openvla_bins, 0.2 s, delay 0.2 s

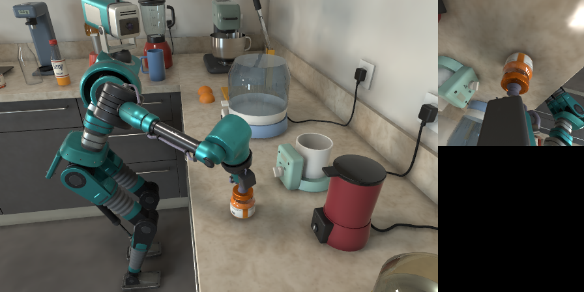R 61 107 729, 21 70 69, -84 49 -24, 0. Camera 530, -1 -86 -51

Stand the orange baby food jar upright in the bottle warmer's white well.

128 118 122 128 129 130 0
